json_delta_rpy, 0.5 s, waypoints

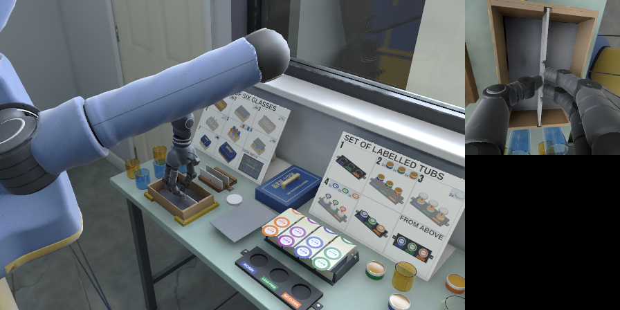R 529 4 52, -14 -3 -99, -98 -17 14, 0, tips 0 -10 176, 15 10 177, -15 9 177. Base. Camera 37 -1097 931, 46 71 -53, 84 -55 -1

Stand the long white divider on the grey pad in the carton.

{"arm": {"position": {"x": 0.4, "y": 0.5, "z": 0.6}, "grip": 0.05, "thumb": {"thumb_x": 0.0, "thumb_y": -4.6, "thumb_z": 0.0}, "index": {"index_x": 0.0, "index_y": 4.7, "index_z": 0.0}, "middle": {"middle_x": 0.0, "middle_y": 4.7, "middle_z": 0.0}}, "base": {"forward": 0.1, "left": -0.1, "turn_left": 0.0}}
